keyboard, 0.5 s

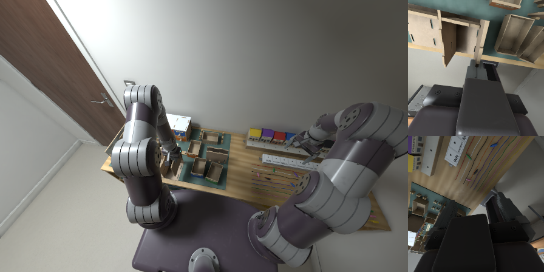R 460 601 331, -1 100 -1, 53 0 -85, 94. L -176 749 373, 0 100 -1, 98 0 -21, 5. Base. Camera 966, 0 81 59, 100 0 0

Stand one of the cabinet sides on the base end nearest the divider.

L> f9 x5
